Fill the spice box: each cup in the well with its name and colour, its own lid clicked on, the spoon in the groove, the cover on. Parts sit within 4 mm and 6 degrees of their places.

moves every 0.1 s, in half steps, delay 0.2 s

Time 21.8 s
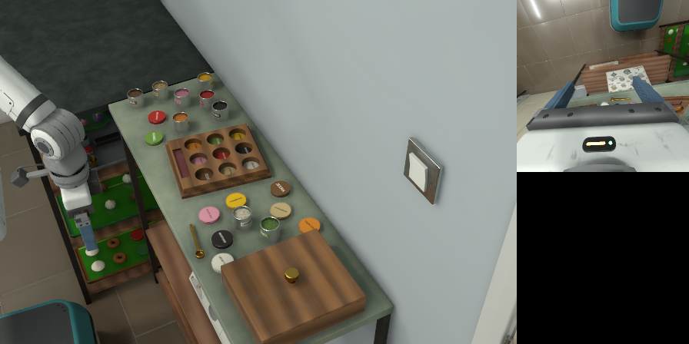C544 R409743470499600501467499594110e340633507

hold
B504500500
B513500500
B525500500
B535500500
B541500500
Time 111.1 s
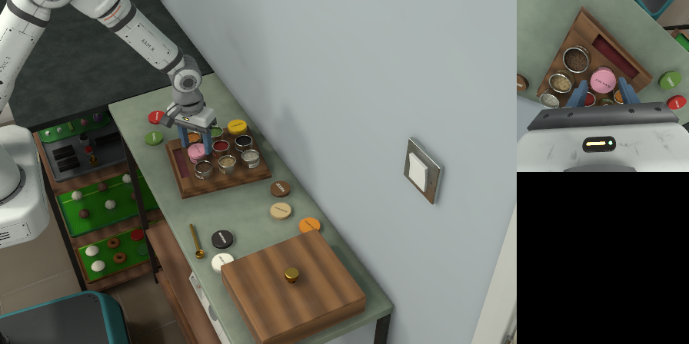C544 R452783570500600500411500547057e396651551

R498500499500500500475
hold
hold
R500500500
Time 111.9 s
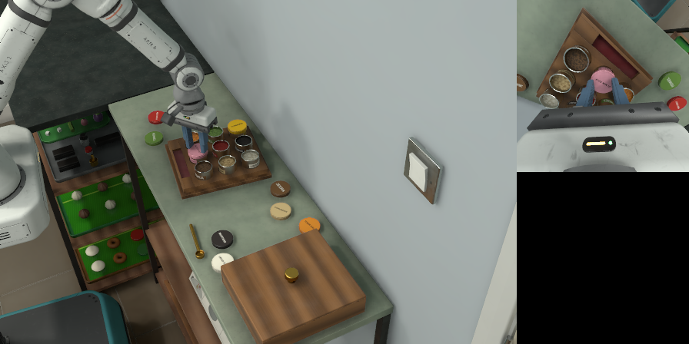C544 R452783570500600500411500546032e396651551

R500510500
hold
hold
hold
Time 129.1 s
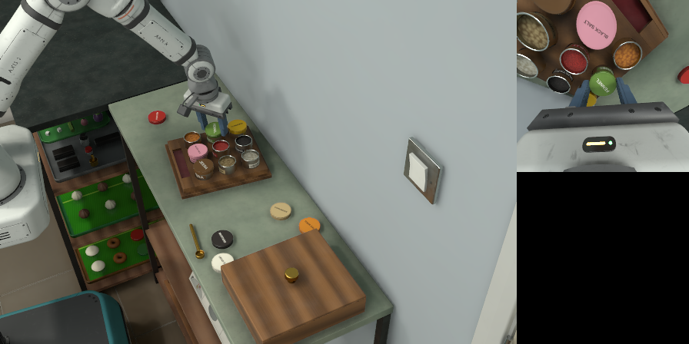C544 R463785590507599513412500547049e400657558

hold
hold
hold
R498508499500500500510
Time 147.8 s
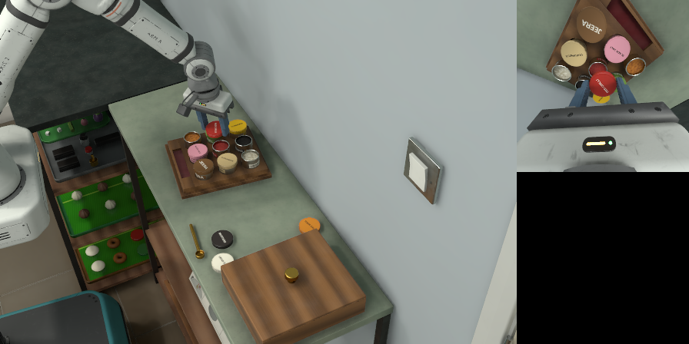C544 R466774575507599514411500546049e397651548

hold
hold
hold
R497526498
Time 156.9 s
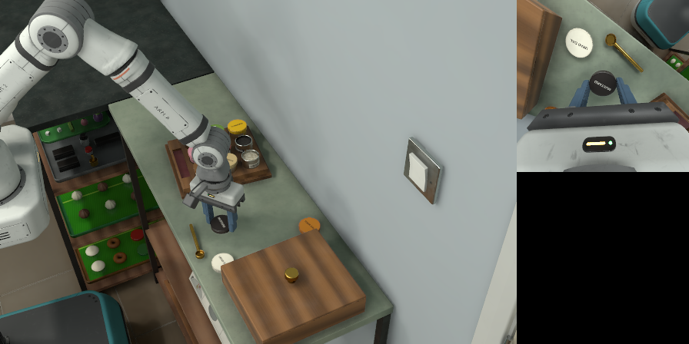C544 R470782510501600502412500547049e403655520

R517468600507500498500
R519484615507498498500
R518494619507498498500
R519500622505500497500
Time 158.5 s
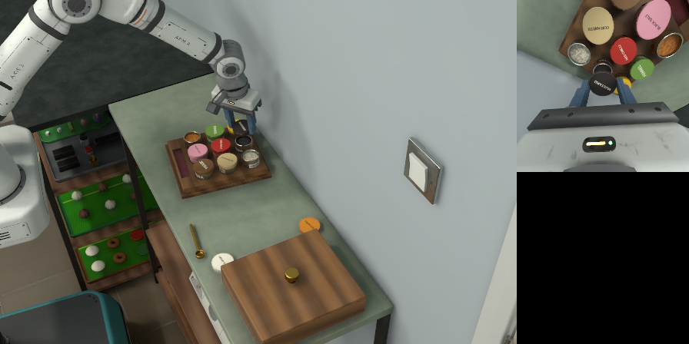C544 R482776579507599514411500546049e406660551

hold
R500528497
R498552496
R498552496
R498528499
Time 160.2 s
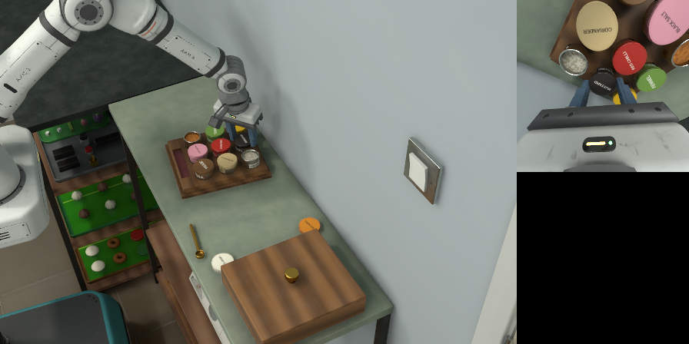C544 R482786580508599514411500546049e410665552

R498508499499500502510
R498508499500500500508
hold
hold
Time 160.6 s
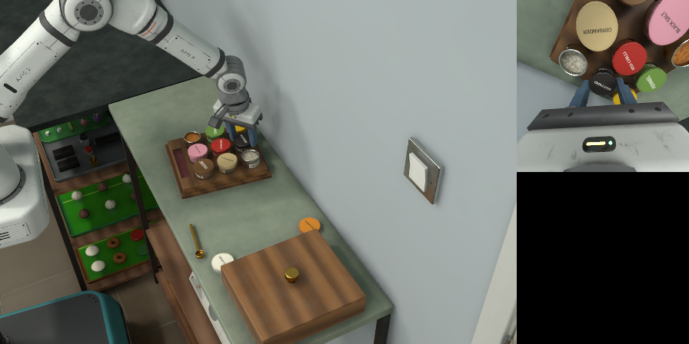C544 R482787579507599513411500546054e410666552

R500490500496500502500
R500478500489500507500
R500474500483500509500
R500482500479500511500
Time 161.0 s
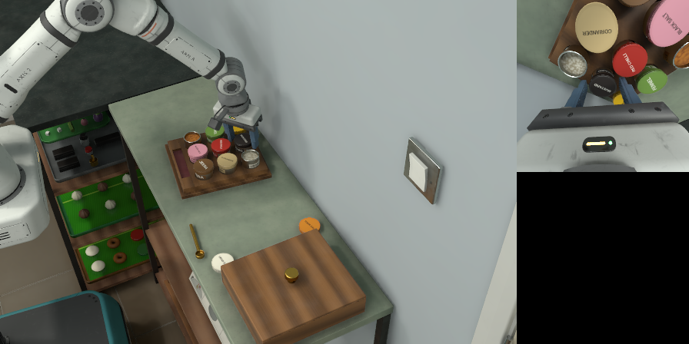C544 R482786579507599512411500546059e410666553

R500494500483502509500
hold
hold
R498498499
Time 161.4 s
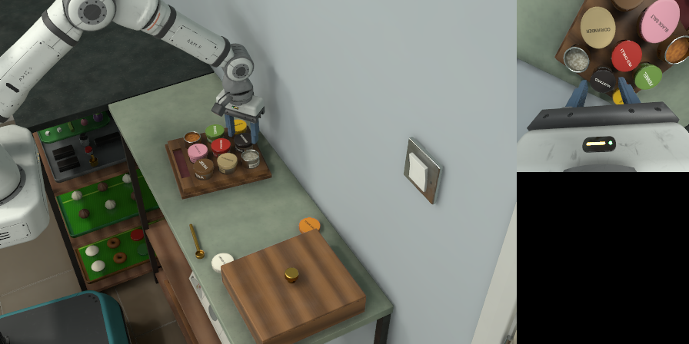C544 R482783579500600500412500547057e411668556

R500498500500500500475
hold
hold
hold
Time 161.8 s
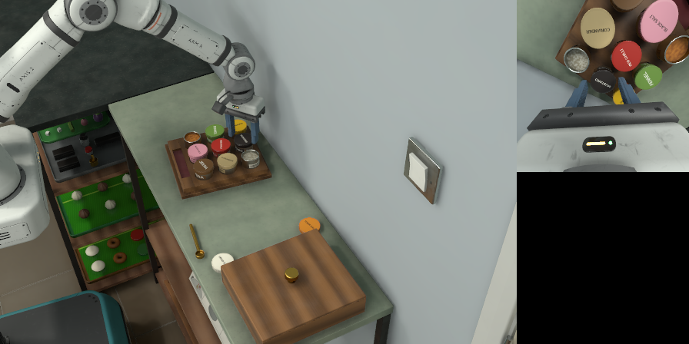C544 R482783579500600500412500547057e411667556

hold
hold
hold
hold
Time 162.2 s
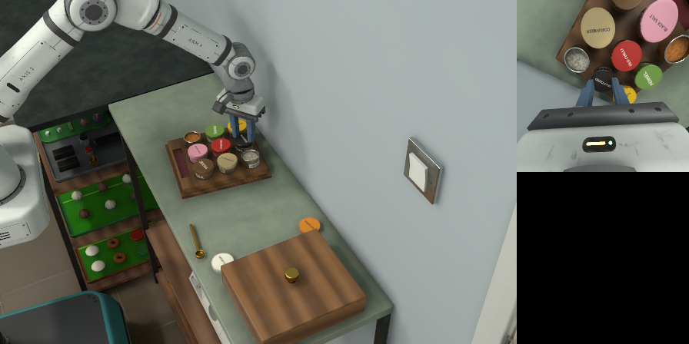C544 R482783579500600500412500547032e411667556

R500504500
R500512500
R500524500
R500532500
R498536499
R500536500
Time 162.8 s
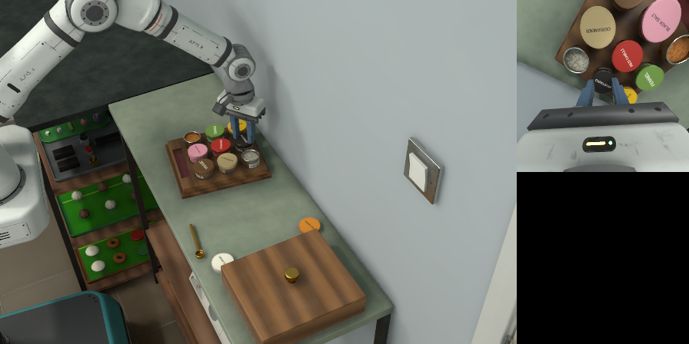C544 R482784579500600500412500547032e412669556

hold
hold
R500506500
R501482496499498502532
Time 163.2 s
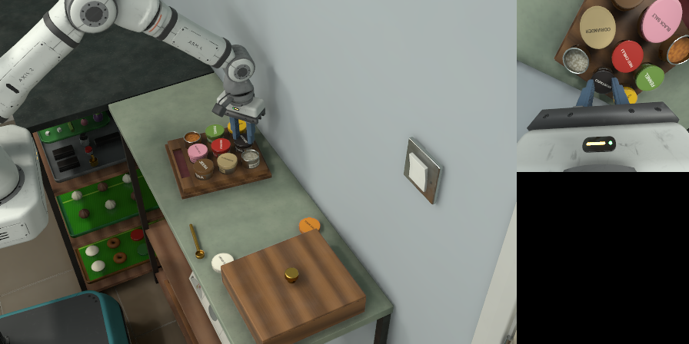C544 R482785579500600500412500547032e412669556

R514474473500498500500
R529476447502500497500
R540490430
R545498426502500497500
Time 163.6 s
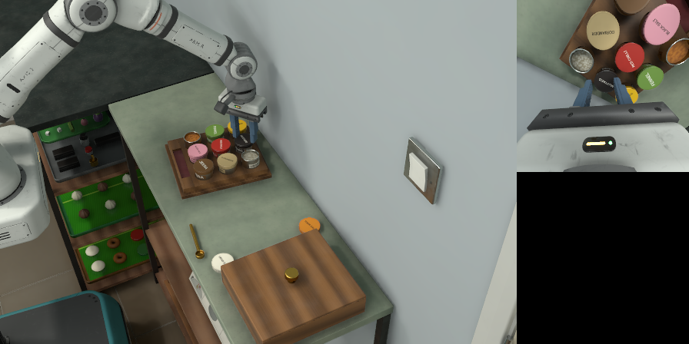C544 R484781574500600501411500546049e411667553

R550498417504500498500
R556498404504500498500
R563500394504500498500
R565500396505500497500
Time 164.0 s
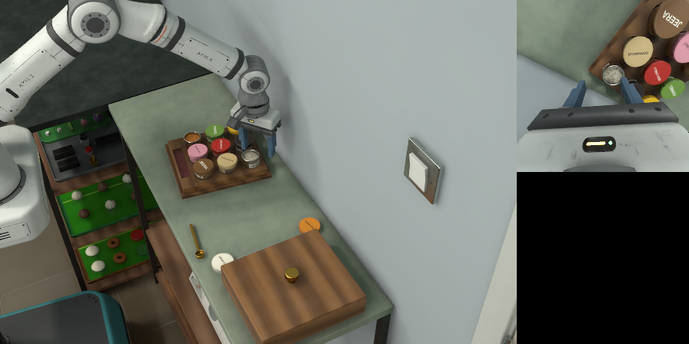C544 R494781558501600503412500547064e416670544

R562498396505500497500
R562500396505500497500
R562502396
R563508397504500495500
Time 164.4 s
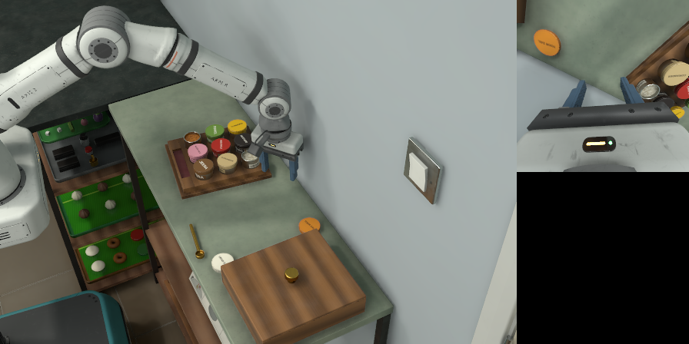C544 R507781537503600507411499546064e422678532

R557520405504500495500
R550532417505500497500
R533538445
R518536471
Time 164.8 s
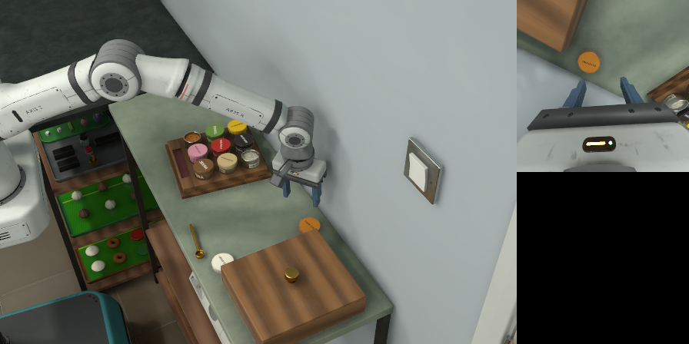C544 R518784518505599510411500546064e429692521

R506526492
R501516498
hold
hold
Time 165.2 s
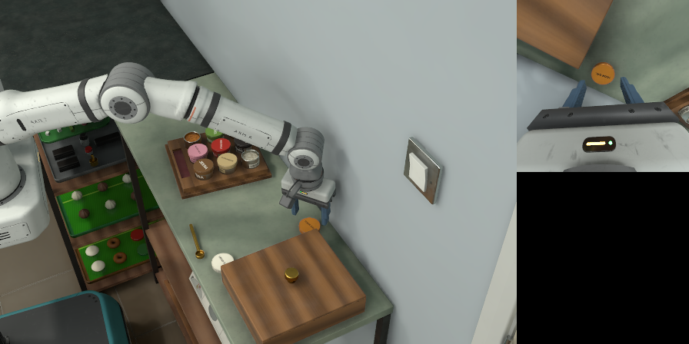C544 R521790514505599511411500546064e431699519

hold
R498518499
R495536496
R495542496
R498530499
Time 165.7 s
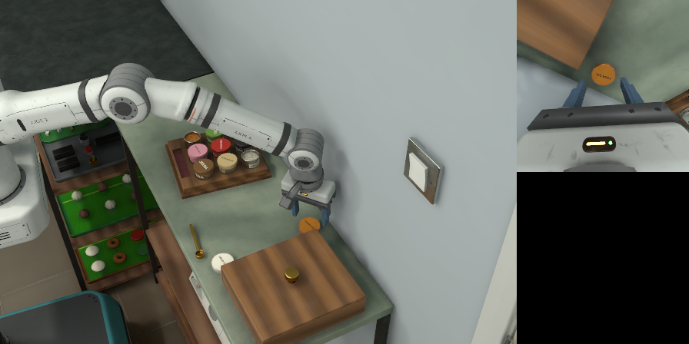C544 R520792514506599511411500546064e431700519

R500516500
hold
hold
R498498499500500500473
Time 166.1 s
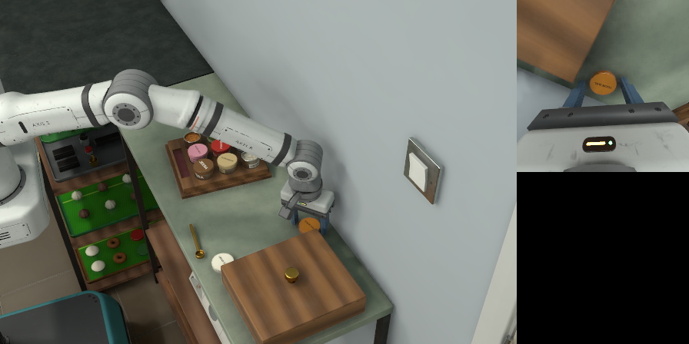C544 R520798513505599511411500546064e432702518

hold
hold
R500500500
hold
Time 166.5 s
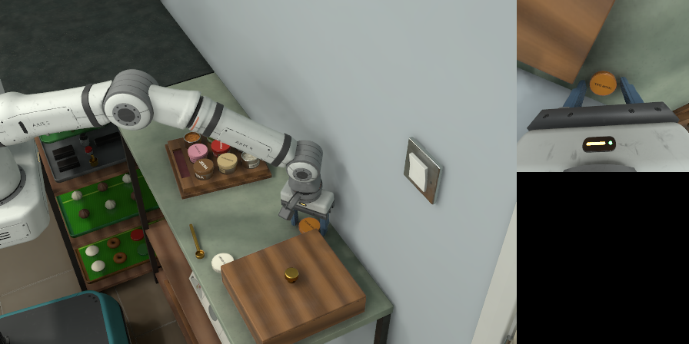C544 R520798513505599511411500546055e432702518

hold
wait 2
R499480502
R498456503
R491426508501500498500
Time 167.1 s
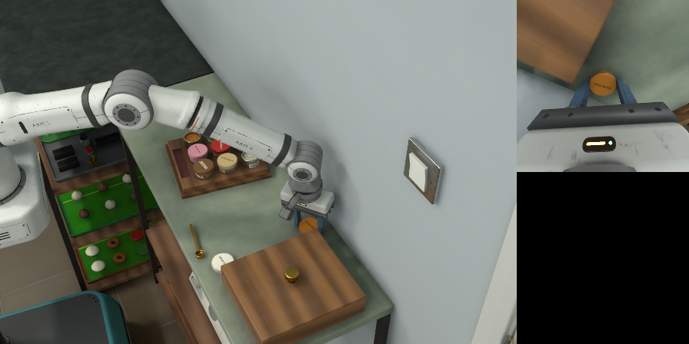C544 R520798513505599511411500546049e431702518

R482412516504500498500
R470412528504500498500
R459424539504500498500
R446442552504500498500
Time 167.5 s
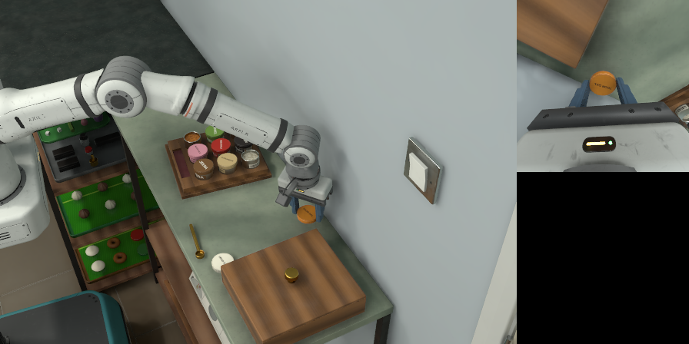C544 R518783516507599512411500546049e427688520

R435460563
R426478571503500500500
R421492578506500499500
R417498580506500499500
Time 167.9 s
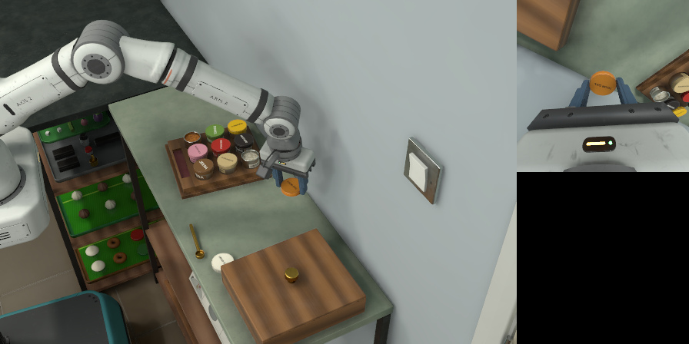C544 R507773526508599514412500547049e417671525

R415500578504500498500
R417498580504500498500
R417500580504500498500
R417500580506500499500
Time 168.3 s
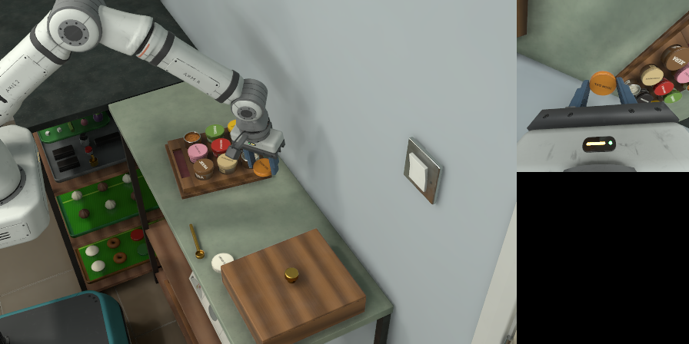C544 R491772542510598517412501547049e407658532

R417500580506498499500
R417498580506500499500
R417500580504500498500
R417500580504500498500
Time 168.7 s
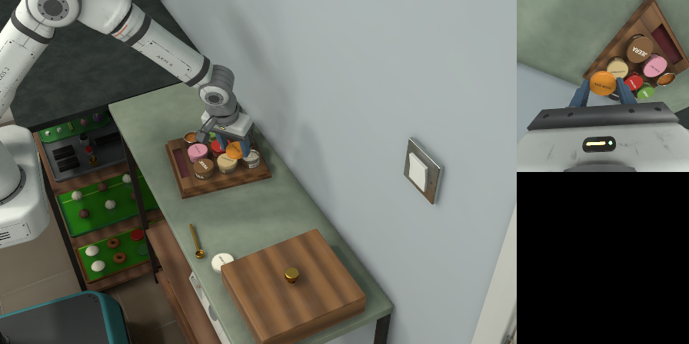C544 R474772558511597520411500547049e398650539

R417500580506498499500
R422502576506500499500
R428506568504500498500
R446510552
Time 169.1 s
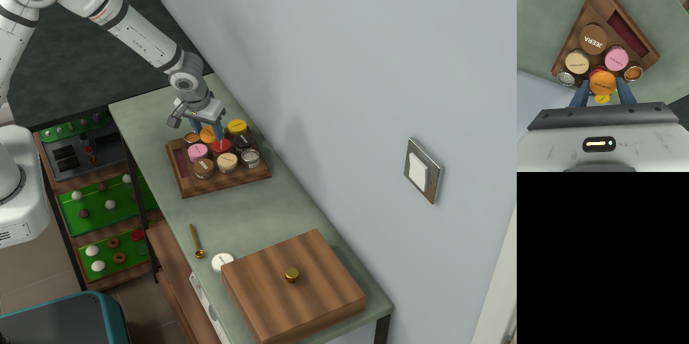C544 R457772574512597523411500547049e389645546

R464512533
R486512514502500501500
R496510505
hold
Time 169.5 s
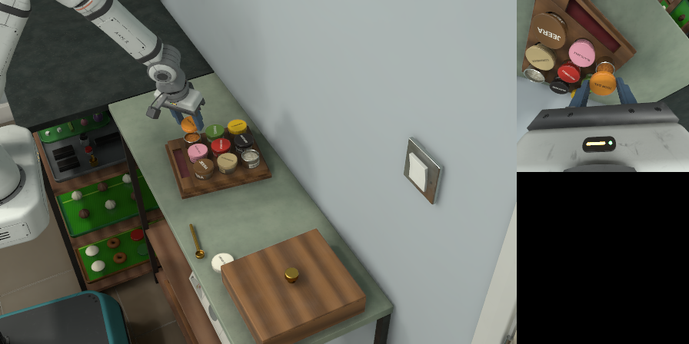C544 R448774584513596524412501547049e386644549

hold
hold
R500526497
R498550496
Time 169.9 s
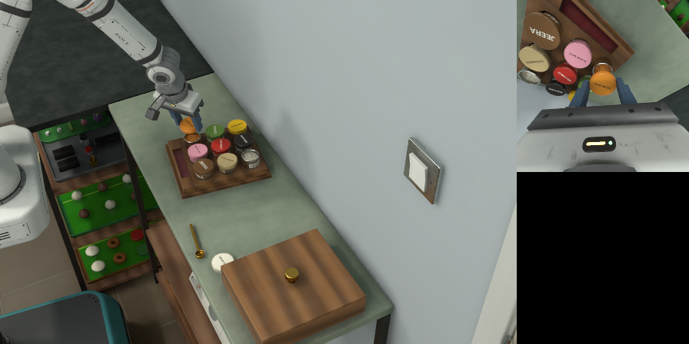C544 R448775584513596524412500547049e386644550

R498552496
R500530500
R501510506
R503504510
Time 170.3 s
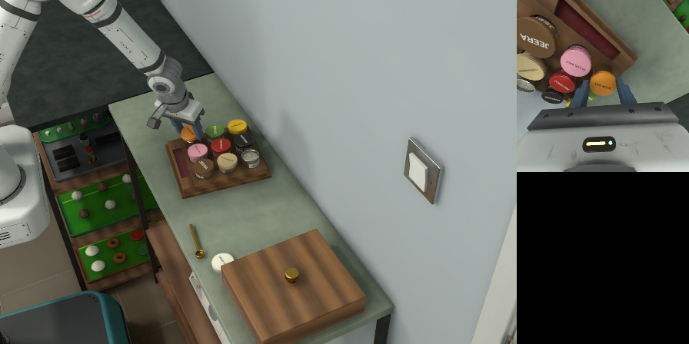C544 R448783584513596524412500547049e392648551

R504504508
R502506501
R500510497
R500512497
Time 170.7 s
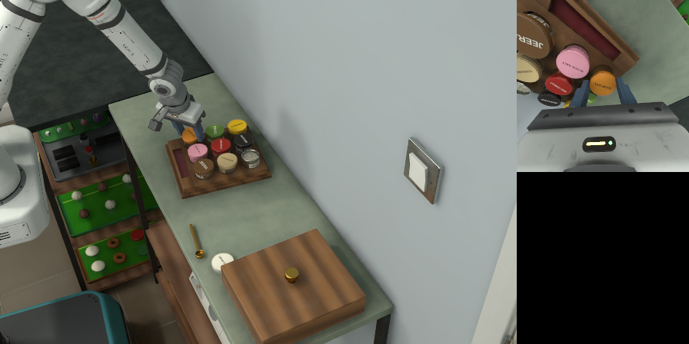C544 R448785585513596524412500547049e393649552

R500510497
hold
hold
R498506499499500502510
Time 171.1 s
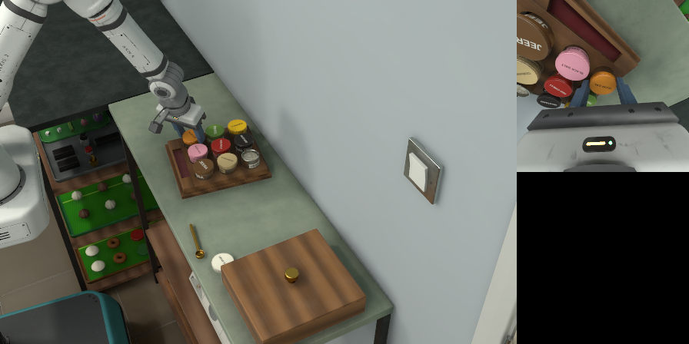C544 R448786585513596524412500547049e393650552

R498506499499500502507
hold
hold
hold
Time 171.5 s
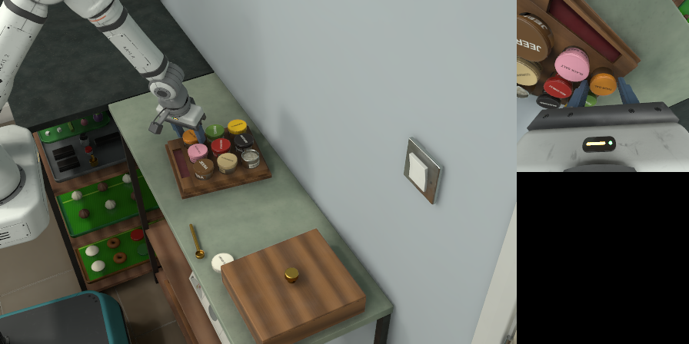C544 R448786584512596524412500547056e394650553

R500490503491500505500
R501480506479500511500
R502478504469500516500
R501488498465500518500
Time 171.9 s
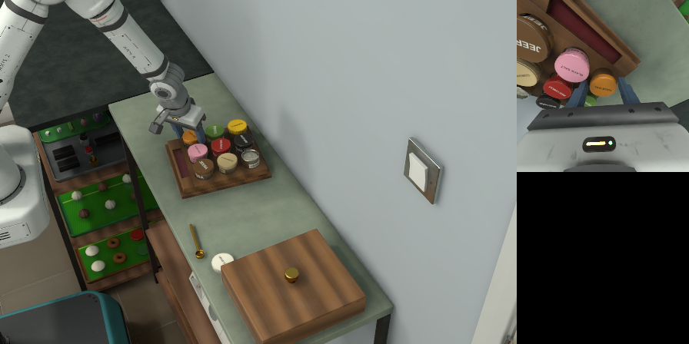C544 R448785585510597521412499547056e393650554

R501496496472500513500
R501498498
hold
R498498499500500500475
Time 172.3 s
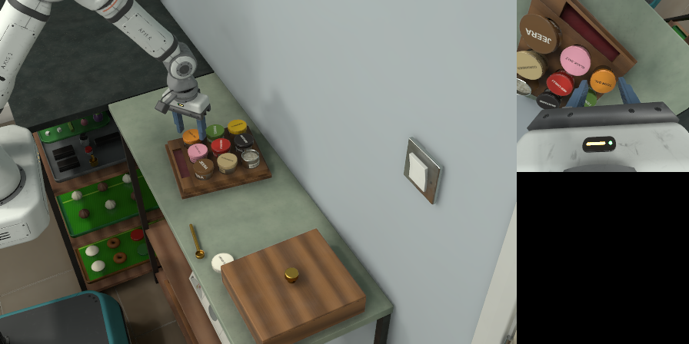C544 R448783585500600501411500546056e394652559

hold
R500500500
hold
hold
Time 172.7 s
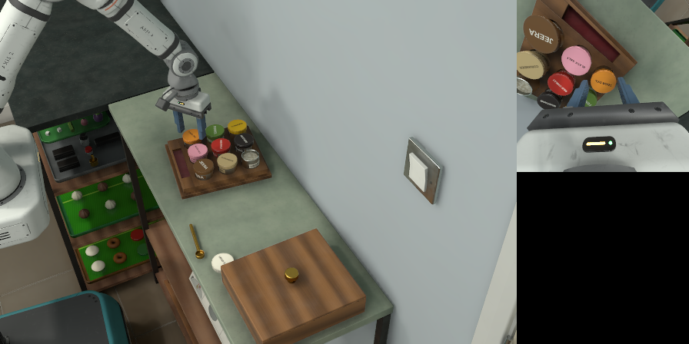C544 R448783585500600500411500546045e394652559

hold
hold
R500506500
R500514500
R500524500
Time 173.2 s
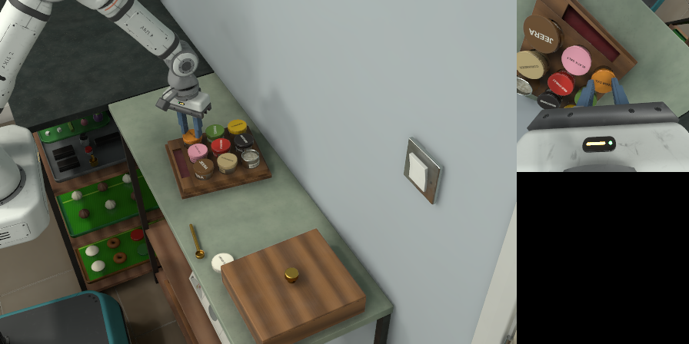C544 R448783585500600500411500546031e394652559

R500530500
R500536500
hold
hold
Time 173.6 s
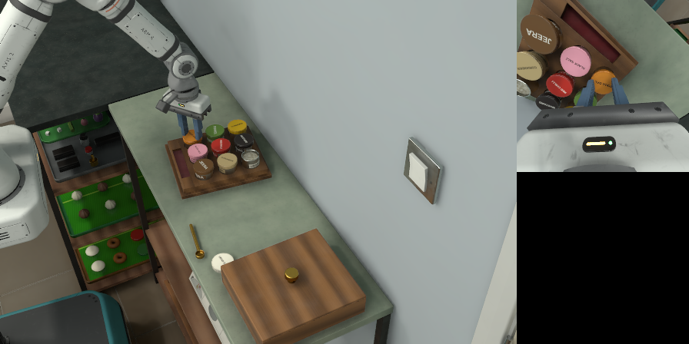C544 R448784585500600501411500546031e395653559

R500506500
R501482496499500502532
R506476469
R512478440
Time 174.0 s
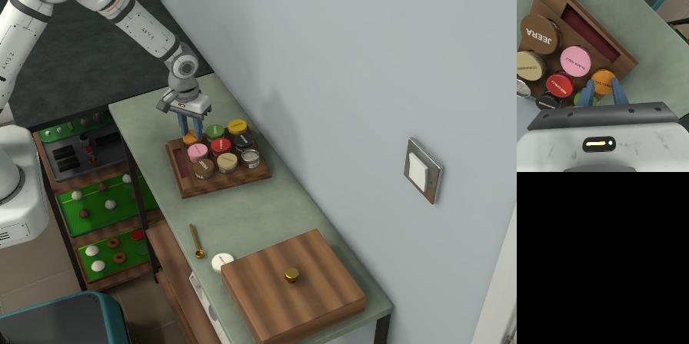C544 R448784585499600500411499546031e394653559

R517490424
R522496421
R522498408498498499500
R524498392
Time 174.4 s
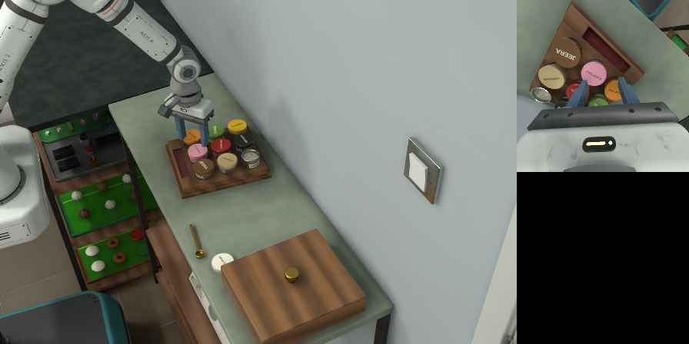C544 R451781572499600500411499546063e394650551

R528500384498498499500
R529500383500498500500
R529500383
R527498381500498500500
